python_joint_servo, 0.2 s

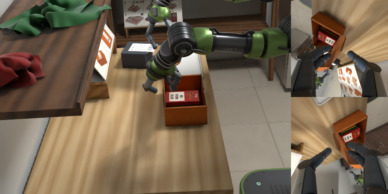R joints 2 4 98 16 -67 -152, 550 -134 191, -3 55 -83, -93 29 23, 40, tips 0 -29 145, 12 28 147, -12 28 147. L joints 9 5 98 19 -69 -157, 551 184 192, -1 -55 -83, 92 32 -22, 40, tips 0 29 145, 12 -28 146, -12 -28 146. Torso joints 787. Base. Camera 525 1422 912, 6 -85 -52, -100 -2 -8
right.servo_j([0.038, 0.076, 1.713, 0.279, -1.176, -2.646])
right.gripper.move(0.040)
right.move_thumb(0.000, -0.029, 0.145)
right.move_index(0.012, 0.028, 0.147)
right.move_middle(-0.012, 0.028, 0.147)
left.servo_j([0.155, 0.083, 1.707, 0.333, -1.201, -2.738])
left.gripper.move(0.040)
left.move_thumb(0.000, 0.029, 0.145)
left.move_index(0.012, -0.028, 0.146)
left.move_middle(-0.012, -0.028, 0.146)
torso.move(0.787)
base.move(0.000, 0.000, 0.000)

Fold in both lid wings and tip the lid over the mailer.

right.servo_j([0.020, 0.067, 1.690, 0.256, -1.135, -2.610])
right.gripper.move(0.033)
right.move_thumb(0.000, -0.026, 0.144)
right.move_index(0.012, 0.025, 0.146)
right.move_middle(-0.012, 0.025, 0.146)
left.servo_j([0.140, 0.078, 1.678, 0.329, -1.164, -2.734])
left.gripper.move(0.033)
left.move_thumb(0.000, 0.025, 0.145)
left.move_index(0.012, -0.026, 0.146)
left.move_middle(-0.012, -0.026, 0.146)
